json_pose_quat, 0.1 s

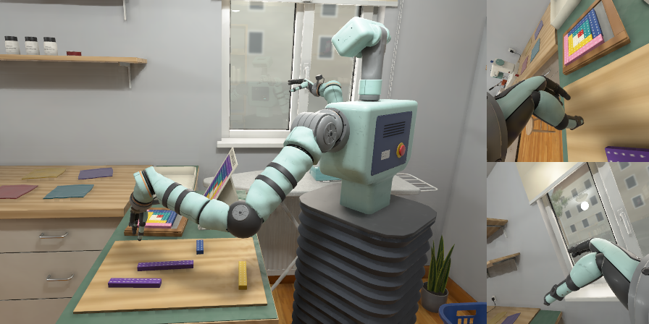R 515 -226 499, 74 64 -19, 66 -65 38, 81, tips 13 -10 103, 18 89 104, 3 90 105. L 370 608 77, -8 19 -98, -99 9 10, 25, tips 13 -13 105, 13 -66 105, 5 -36 63. Base. Camera -496 944 551, 72 -64 -27, -66 -75 2
{"right": {"position": [0.515, -0.226, 0.499], "rotation": [0.099, -0.656, -0.408, -0.627], "gripper": 0.081, "thumb": [0.013, -0.010, 0.103], "index": [0.018, 0.089, 0.104], "middle": [0.003, 0.090, 0.105]}, "left": {"position": [0.370, 0.608, 0.077], "rotation": [0.032, -0.666, 0.739, 0.098], "gripper": 0.025, "thumb": [0.013, -0.013, 0.105], "index": [0.013, -0.066, 0.105], "middle": [0.005, -0.036, 0.063]}, "base": [0.000, 0.000, 0.000]}

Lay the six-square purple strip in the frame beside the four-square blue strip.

{"right": {"position": [0.515, -0.227, 0.499]}, "left": {"position": [0.326, 0.628, 0.072], "rotation": [0.094, -0.585, 0.798, 0.114], "middle": [0.005, -0.036, 0.062]}}
